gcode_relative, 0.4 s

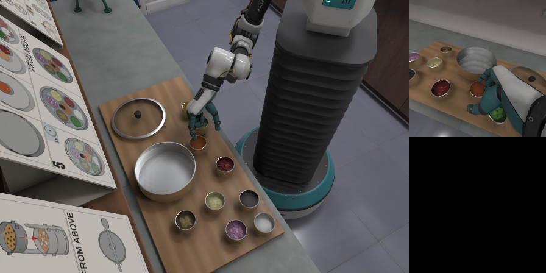R 429 -300 89, 34 33 -88, 70 -71 0, 44, tips 15 6 125, 15 87 125, 6 44 75, -10 40 66, -21 39 60. Base. Camera 1003 -101 886, -56 -20 -80, -31 95 -2

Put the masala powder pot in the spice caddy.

G91 G1 X11.8 Y-16.8 Z0.0 A-0.4 B-0.1 C-7.1 S43.7
